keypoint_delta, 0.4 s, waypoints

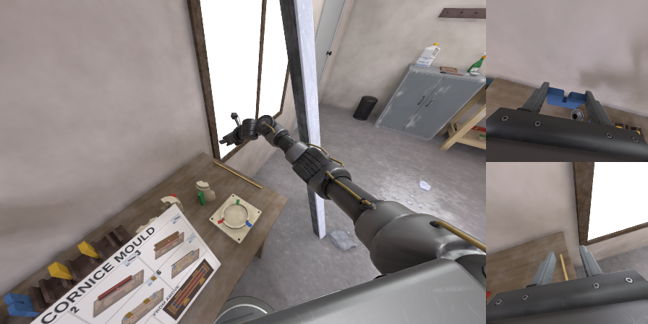R -90 499 683, -58 62 53, 67 0 74, 46. L -771 392 -71, -66 62 42, 54 0 84, 67. Base. Camera 682, 0 69 72, 100 0 0

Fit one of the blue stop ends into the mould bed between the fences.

R500501500500499500500498500 L502500448448500446504500442 B500500500
